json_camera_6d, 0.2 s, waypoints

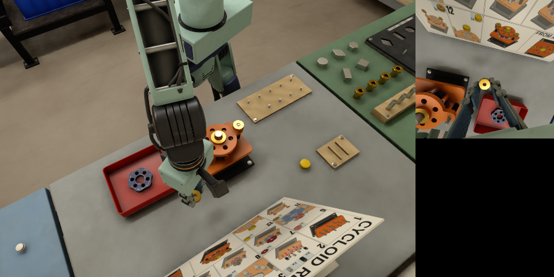R -32 129 612, 3 54 84, -50 74 -46, 27. Base. Camera 682, -4 -53 -85
{"arm": {"position": [-0.032, 0.129, 0.612], "rotation": [0.866, 0.404, -0.295, -0.499, 0.735, -0.459], "gripper": 0.027}, "base": [0.000, 0.000, 0.000]}

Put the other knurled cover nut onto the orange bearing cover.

{"arm": {"position": [-0.033, 0.105, 0.601], "rotation": [0.990, 0.096, -0.107, -0.138, 0.839, -0.527], "gripper": 0.001}, "base": [0.000, 0.000, 0.000]}
